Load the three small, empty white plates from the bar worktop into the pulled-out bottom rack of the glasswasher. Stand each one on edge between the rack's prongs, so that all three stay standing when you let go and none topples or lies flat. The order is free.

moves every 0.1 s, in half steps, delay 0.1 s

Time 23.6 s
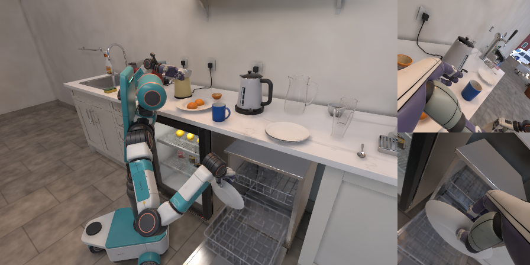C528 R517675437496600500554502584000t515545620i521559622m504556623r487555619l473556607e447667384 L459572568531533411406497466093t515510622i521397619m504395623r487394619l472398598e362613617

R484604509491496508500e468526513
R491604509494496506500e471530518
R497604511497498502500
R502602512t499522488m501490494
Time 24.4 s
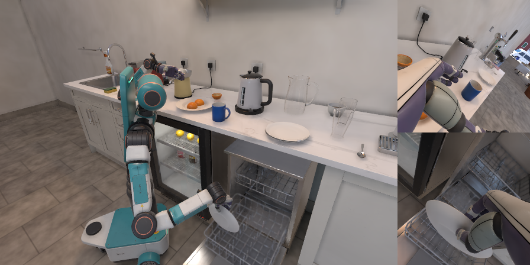C528 R516720442490599493551511585000t515545620i521559622m504556622r487555619l473556607e436680393 L459572568531533411406497466093t515510622i521397619m504395623r487394619l472398598e362613617

R507544508t498521489m500490496
R503522505
R498506501
hold
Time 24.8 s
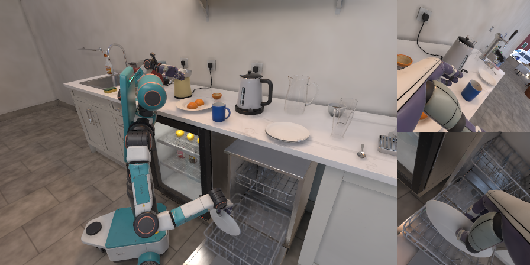C528 R517728444491599493551511585000t515544620i521559622m503556623r487555619l473556607e436683397 L459572568531533411406497466093t515510622i521397619m504395623r487394619l472398598e362613616

R499496498
R500496500500500500500
R500496500m501490494
R500506500503498501500
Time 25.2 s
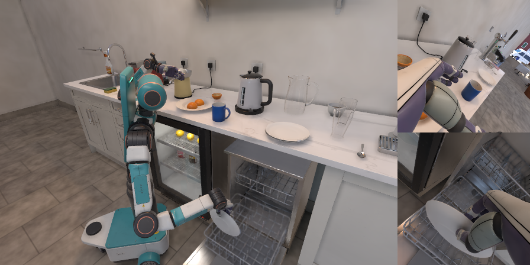C528 R517728443490599493551511585000t515544620i521559622m503555623r487555619l473556607e436683396 L459572568531533411406497466093t515510622i521397619m504395623r487394619l472398598e362613617

R501524497506496503500e500508512
R500544496512494505500
R501558497515494506500
R500564500513494507500
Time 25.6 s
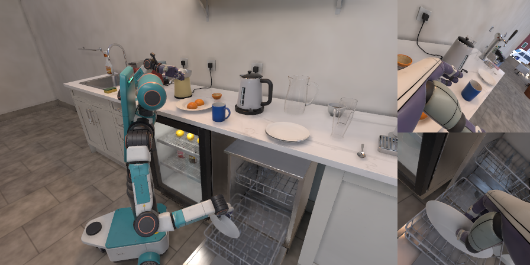C528 R517736443488599499548507587000t515544620i521559622m503555622r487555619l473556607e436684399 L459572568531533411406497466093t515510622i521397619m504395623r487394619l472398598e362613617

R504560503
R505558504503498501500
R504558507
R505552509502500499500
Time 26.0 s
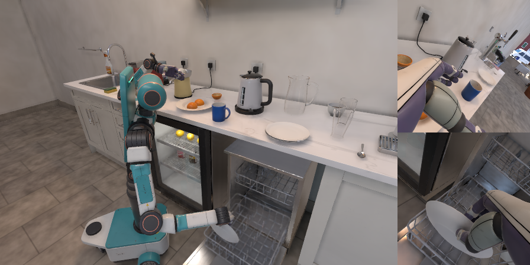C528 R518750444485599503546504589000t515544620i521559622m503555622r487555619l473556607e439687403 L459572568531533411406497466093t515510622i521397619m504395623r487394619l472398598e362613616

R505544509
R505536504
R505526504
R502522503
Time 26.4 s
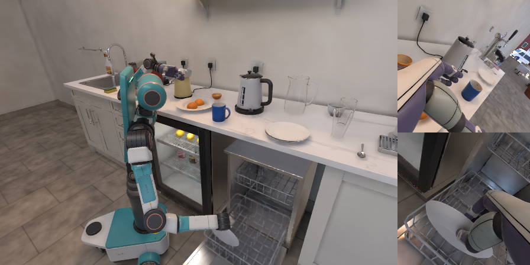C528 R519760445485599504546503589000t515544620i521559622m503555622r487555619l473556607e441690409 L459572568531533411406497466093t515510622i521397619m504395623r487394619l472398598e362613616

R502520503
R502518503
R502518503t498521489m502489494l499500500
R501514502
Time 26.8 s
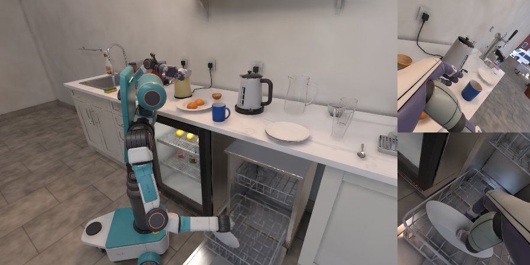C528 R519765446485599504546503589000t515544620i521559622m503555622r487555619l473556607e443691411 L459572568531533411406497466093t515510622i521397619m504395623r487394619l472398598e362613616

hold
Rm501491495r500499500
hold
hold
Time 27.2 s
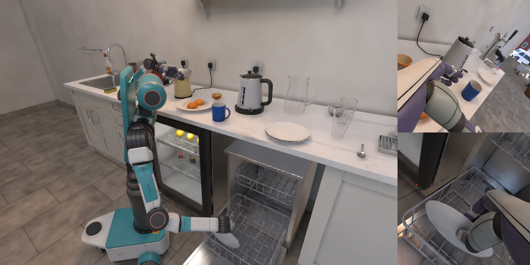C528 R519766446485599504546503589000t515544620i521559622m505556622r487555619l472556607e443691412 L459572568531533411406497466093t515510622i521397619m504395623r487394619l472398598e362613616

R500500500t499511496i500492498m500495498r500499500
Rt500499500i499500500m499500500r500500499
Ri500501500l500501500
R500496500m500501500r500501500
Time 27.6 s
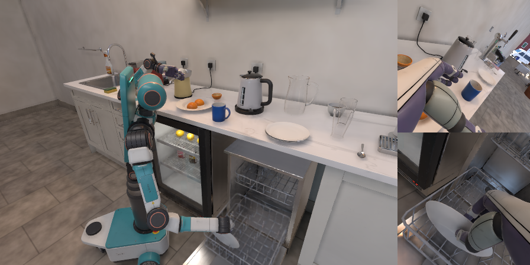C528 R519767446485599504546503589002t515542621i520560622m505557623r487555619l472556607e443691412 L459572568531533411406497466093t515510622i521397619m504395623r487394619l472398598e362613616

Rt500500499i500501499r500502500l500502500
Rt500500499i500501500m500501499l500502500
Rt500496499i500505500m500505499r500505500l500505500
Rt500490500i500508501m499506500r500508500l501506500
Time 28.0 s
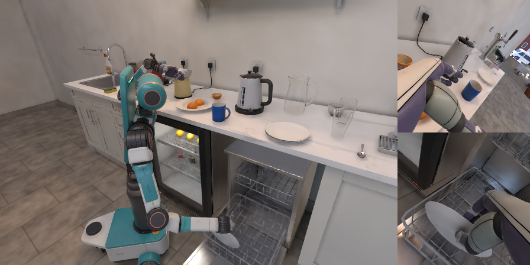C528 R519766446485599504546503589004t515541621i521561622m505558622r487557619l472558608e443691412 L459572568531533411406497466093t515510622i521397619m504395623r487394619l472398598e362613616

Rt500490501l500508500
Rm499503501
R499490498t500497501
R498476497i500500501
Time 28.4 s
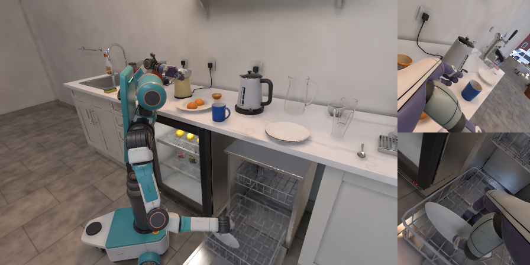C528 R519766446485599504546503589020t515531621i521568622m504564623r487565619l472567608e443691411 L459572568531533411406497466093t515510622i521397619m504395623r487394619l472398598e362613616

R496460493i500499501
R493444492i500498500
R492430491i500497500
R491416489i500497500
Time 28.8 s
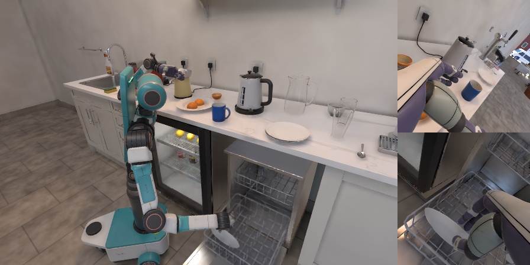C528 R518754445486599504546503589020t515530622i521567623m504564623r487565619l472567608e440688406 L459572568531533411406497466093t515510622i521397619m504395623r487394619l472398598e362613617

R495404487t500496500i500502500m500504500r500504500l500503500e485480465
R498398488502504499500t500493500i500506500m500507500r500507500l500506500
R504396491504506495500t500491500i500510500m500509500r500509500l501506500
R510396494505508493500l500505500
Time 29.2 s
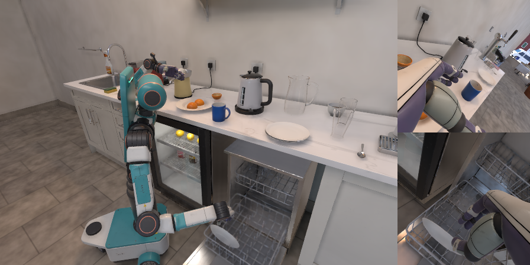C528 R518735442487599505548502588028t515526622i521570624m504569623r487570619l472571608e437685400 L459572568531533411406497466093t515510622i521397619m504395623r487394619l472398598e362613617

R516396496507510492500l500504500
R521398497509512491500
R526398497508514489500e509490491
R527398499508514489500
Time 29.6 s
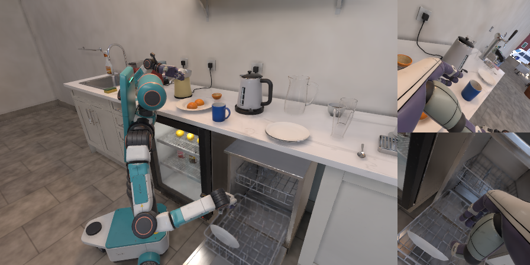C528 R523710442496599511556493583039t515521622i521576624m504574623r487574619l473576607e437680394 L459572568531533411406497466093t515510622i521397619m504395623r487394619l472398598e362613617

R525398500508514489500
R527398499509514488500
R527400499509514488500
R525400500507514487500
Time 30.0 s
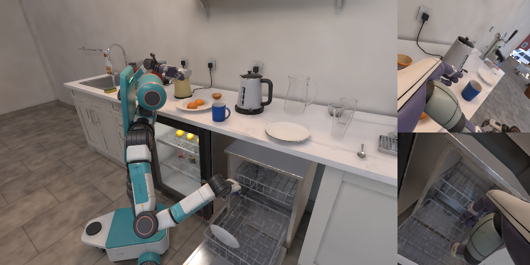C528 R528690442505599516562484577039t515521622i521576624m504574623r487574619l473576607e440678392 L459572568531533411406497466093t515510622i521397619m504395623r487394619l472398598e362613617

R525398500507514487500e532486496
R525398500508514486500e537486497
R527400499509514488500e541480495
R527400499508514489500e547472494
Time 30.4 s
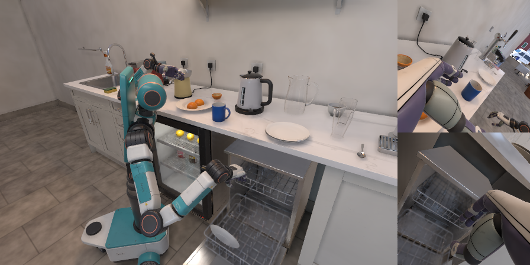C528 R534668442517596520568474568039t515521622i521576624m504574623r487574619l473576607e447674391 L459572568531533411406497466093t515510622i521397619m504395623r487394619l472398598e362613617

R529400498506512490500e552466494
R531402499506512490500e554462495
R535400497505512493500e559454495
R537402496503512494500e563448497
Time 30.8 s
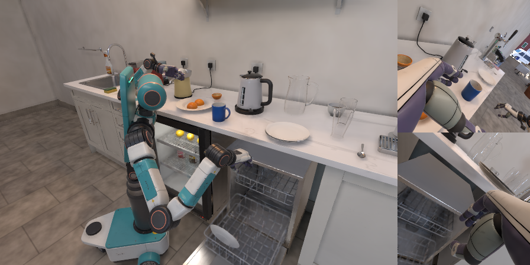C528 R542644441526594523573465559039t515521622i521576624m504574623r487574619l473576607e462664389 L459572568531533411406497466093t515510622i521397619m504395623r487394619l472398598e362613616

R539402496503512494500
R539402496504512495500
R541402495504512495500
R541404495503512494500
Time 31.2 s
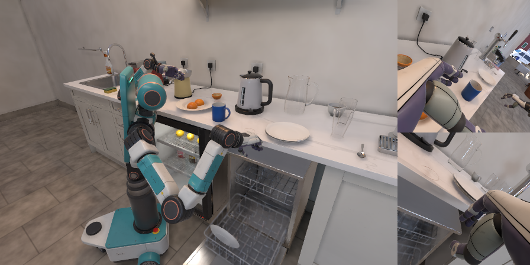C528 R551622440531592522576462552039t515521622i521576624m504574623r487574619l473576607e476651389 L458572568531533411406497466093t515510622i521397619m504395623r487394619l472398598e362613616

R546408504502510495500
R552416519501510497500
R558436538500508500500
R562464557499504503500
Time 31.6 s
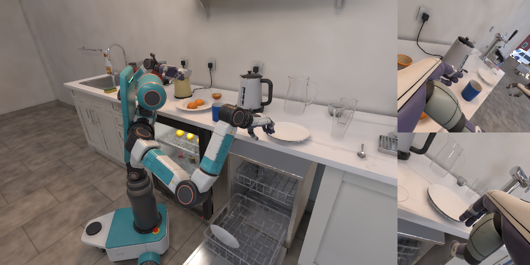C528 R561606443534592521579460546039t515521622i521576624m504574623r487574619l473576607e486640394 L459572568531533411406497466093t515510622i521397619m504395623r487394619l472398598e362613616

R557486564497502504500
R549498562496502505500
R538502552497500504500
R529504539499500503500
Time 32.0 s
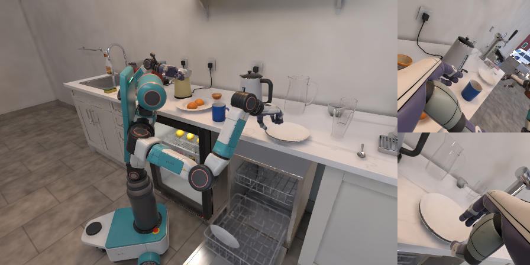C528 R572603456530594518581465546039t515521622i521576624m504574623r487575619l473576607e498632406 L459572568531533411406497466093t515510622i521397619m504395623r487394619l472398598e362613616

R518502524498500501500
hold
R501500502
hold
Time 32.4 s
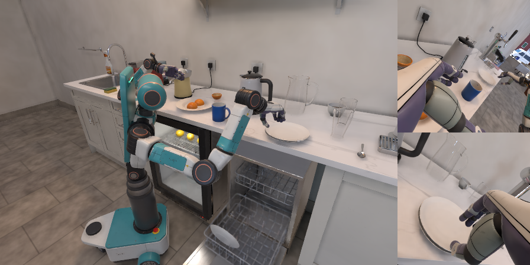C528 R576603460529594517582466546039t515521622i521576624m504574623r487575619l473576607e501631411 L459572568531533411406497466093t515510622i521397619m504395623r487394619l472398598e362613617

hold
R504508503497500506500i500498499
R507518505492500511500
R511526508492500514500
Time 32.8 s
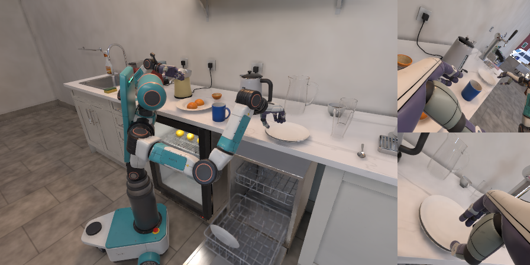C528 R577606460525596515583471547038t515521622i521574623m504574623r487575619l473576607e502630412 L459572568531533411406497466093t515510622i521397619m504395623r487394619l472398598e362613617

R512532509491500517500
R513534511490500519500
R513532511488500520500
R512530509489500518500
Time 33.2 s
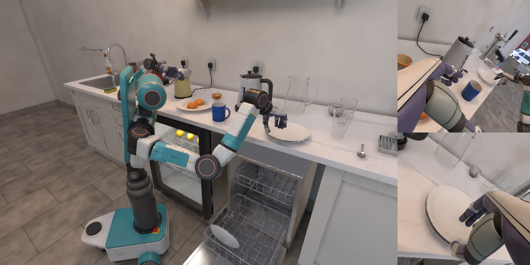C528 R579612462514599509586484549038t515521622i521574623m504574623r487575619l473576607e504628415 L459572568531533411406497466093t515510622i521397619m504395623r487394619l472398598e362613617

R511528508490500515500
R508528507492500511500
R506524503496500509500
R503520501
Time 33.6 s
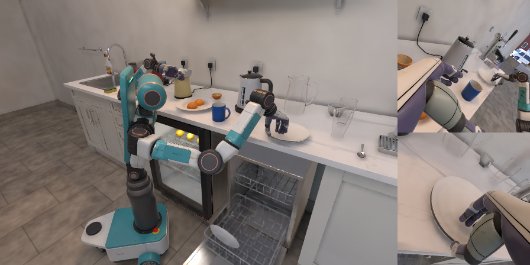C528 R581619463502600502587497549038t515521622i521574623m504574623r487575619l473576607e506626420 L459572568531533411406497466093t515510622i521397619m504395623r487394619l472398598e362613617

R501518502498500501500
R500518500
R500516500t500501500i500499500m500498500r500499500l500498500
Rt500503500m500499500r500498500
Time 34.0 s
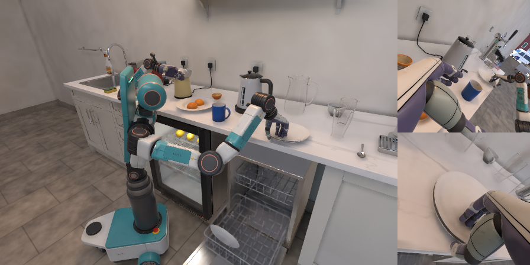C528 R581622463502600502587498550038t515521622i521574623m504574623r487574619l473576607e506627420 L458572568531533411406497466093t515510622i521397619m504395623r487394619l472398598e362613617

R499508498t501510498i500495499m500497499r500496500l500497500
Rt502520494i500490498m500494498
R497508499500500500500t502522493i500489498m500492498r500495500l500496500
Rt503527490i500488498m500491499
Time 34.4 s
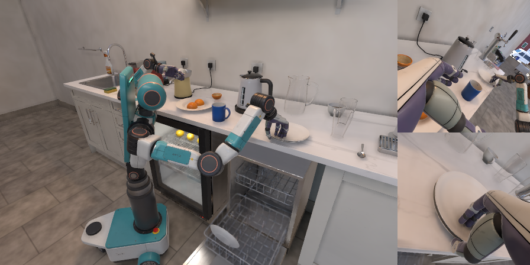C528 R581623463502600502587497550027t515527621i521567622m504571621r487571619l473573607e506628419 L458572568531533411406497466093t515510622i521397619m504395623r487394619l472398598e362613617

R500506500502500499500t502521492m500495499
R502506499502500499500t503522490i500488497m501497499
R499504498502500499500i500487496
R499504498502500499500t503525489i499483495m500493499r500497500l500496500
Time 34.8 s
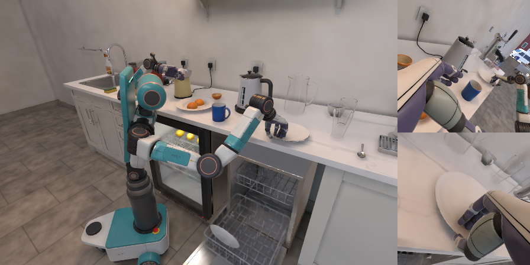C528 R581623463505600503587494549016t516534619i521565622m504566621r487568619l473570607e505630418 L458572568531533411406497466093t515510622i521397619m504395623r487394619l472398598e362613617

R497504499503500496500m500493499r500495500l500495500
R496504497503500494500t503525488i499486496m500493499
R496504497503500494500t503526488i500488497m500492499r501494499l500496500
R495504496505500493500
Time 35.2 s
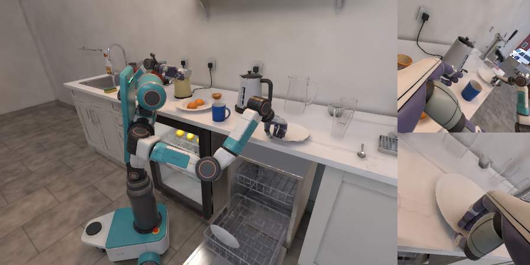C528 R580623463510599506586489550012t516535619i520561621m504564621r487567620l473565607e504632416 L458572568531533411406497466093t515510622i521397619m504395623r487394619l472398598e362613617

R495504496506500490500i500486497m500492498r501492498l500497500
R494504497508502489500t503526487i500483495m501490497r500496499l500497500
R493502495509502488500t503526487i500481494m501488496l500497500
R490502494512500480500
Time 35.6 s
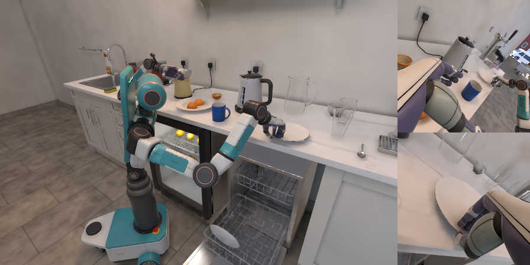C528 R579622463519598511585478548009t516538619i520561622m504563622r488563619l473562608e501636413 L459572568531533411406497466093t515510622i521397619m504395623r487394619l472398598e362613617

R487502493514500476500
R490500494511500482500t503523488m500488495r500497499l500499500
hold
hold
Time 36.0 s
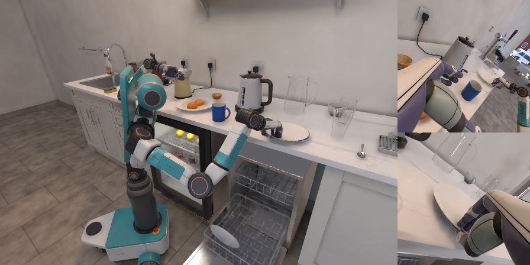C528 R578622462533592519580462546005t516541619i520560622m504563623r488560618l473560608e496644408 L459572568531533411406497466093t515510622i521397619m504395623r487394619l472398598e362613617

hold
hold
R499500498500502500500t503521489i500482494m500487494r500499500
R495500496508502489500
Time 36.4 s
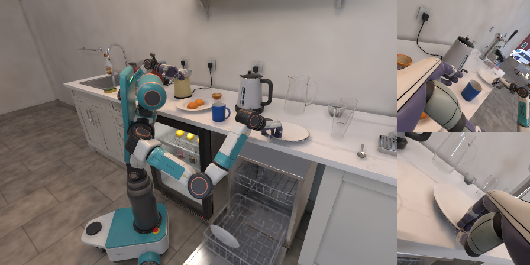C528 R578622462533592519580462546005t516541619i520559622m504562623r488560618l473560608e495645408 L459572568531533411406497466093t515510622i521397619m504395623r487394619l472398598e362613617

R492498493514500476500
R492498493517500472500t504523488i500484494m501489496r500499500l499498500
R490498494517500470500t504524488i500483494l499496500
R488496495517500470500
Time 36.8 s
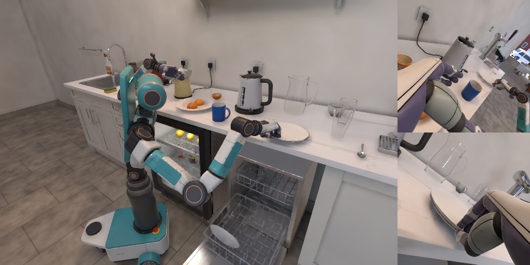C528 R577622461548583528572444541000t516542619i519556621m504557621r488559618l473559608e490651405 L459572568531533411406497466093t515510622i521397619m504395623r487394619l472398598e362613617

R487496493517500470500i501482493m501491497r500499500
R482492489515502473500t503525487m501490496l500498500
R476490486513500479500
R472488483512500480500
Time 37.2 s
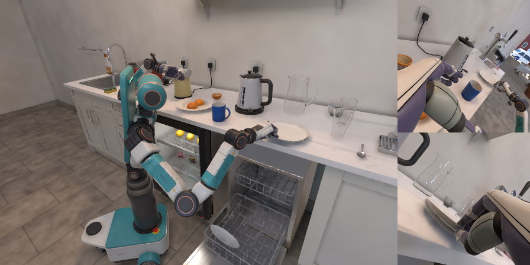C528 R575620460565567537558426533000t517543619i522555621m505556622r488558618l472555607e481662403 L459572568531533411406497466093t515510622i521397619m504395623r487394619l472398598e362613617

R473492485511500482500i498482492m500489495r500498500l500499500
R482496492508500489500
R494498497
hold
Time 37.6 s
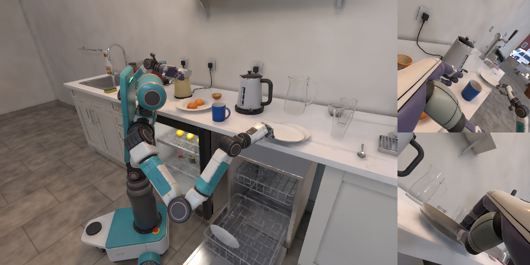C528 R570618457571557541550418528000t515544619i517555621m504556622r487557619l472554607e474668401 L459572568531533411406497466093t515510622i521397619m504395623r487394619l472398598e362613617

hold
hold
hold
hold
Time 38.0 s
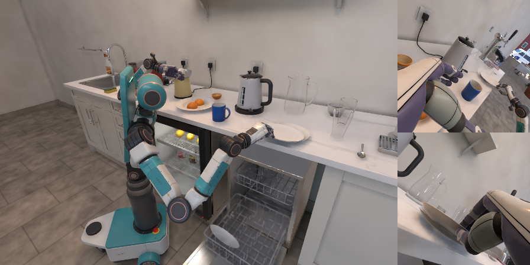C528 R570618457571557541550418528000t515544619i517555621m504556622r487557619l472554607e474668401 L459572568531533411406497466093t515510622i521397619m504395623r487394619l472398598e362613617

R500500500
hold
hold
Rt502512494i502490496m500494497
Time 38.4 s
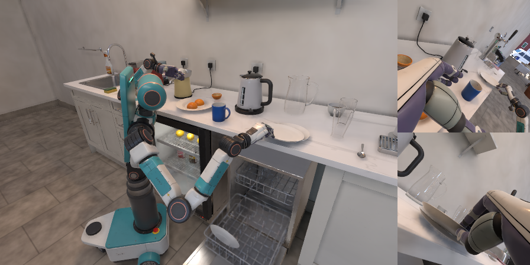C528 R570618457571557541550418528000t515544619i517555621m504556622r487557619l472554607e474668401 L459572568531533411406497466093t515510622i521397619m504395623r487394619l472398598e362613617

Rt500501500i499500500m500499500r500499500
Rt500499500i500501500m500501500r500501500l500501500
hold
Rt500500499i500501500m500501499r500502500l500502500
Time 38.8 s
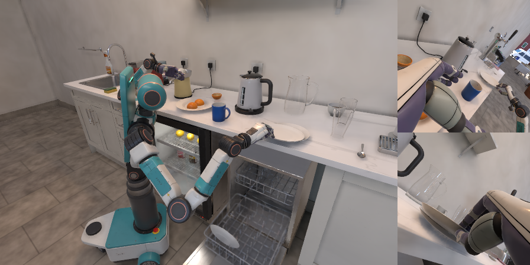C528 R570618457571557541550418528000t515541620i517557621m504557623r487558619l472554607e474668401 L459572568531533411406497466093t515510622i521397619m504395623r487394619l472398598e362613617

Rt500500499m500501500r500502500l500502500
Rt500496499i499505500m500505500r500505500l500505501
Rt500491501i500508501m500506501r500505500l499508501
Rt500490502i502508501l499512501
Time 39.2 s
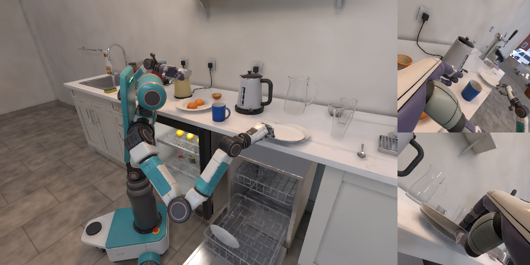C528 R570618457571557541550418528009t515538619i516561621m504562623r487562619l472559608e474668401 L459572568531533411406497466093t515510622i521397619m504395623r487394619l472398598e362613617

Rt500493502i504505501r500502500l500507500
R501500502i503502501m500501500l501504500
R504502503i502500501
R506506503i501499501
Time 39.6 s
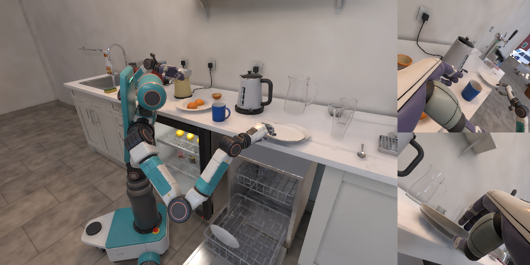C528 R571619458571557541550418528019t515531621i520566622m504564623r487564619l472567608e474668401 L459572568531533411406497466093t515510622i521397619m504395623r487394619l472398598e362613617

R510508506r500501501
R513510507
R514510508
R511506508
